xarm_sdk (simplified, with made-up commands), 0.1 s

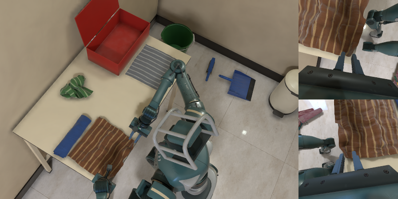R 312 -34 50, 14 49 -86, 98 2 18, 25. L 316 233 42, 17 -34 -92, -98 0 -18, 21. Base. Camera 8 557 1758, 18 -44 -88, -86 -50 7
right.set_servo_cartesian([311.7, -33.8, 50.0, 168.5, -28.5, 96.8])
right.set_gripper_position(192)
left.set_servo_cartesian([316.3, 232.8, 41.7, -168.8, -19.6, -94.0])
left.set_gripper_position(161)
base.move(0.0, 0.0, 0.0)

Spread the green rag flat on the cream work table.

right.set_servo_cartesian([312.1, -37.3, 69.0, 168.5, -28.4, 96.8])
left.set_servo_cartesian([315.0, 234.6, 54.7, -168.8, -19.6, -94.1])
left.set_gripper_position(184)
base.move(0.1, 0.0, 0.0)
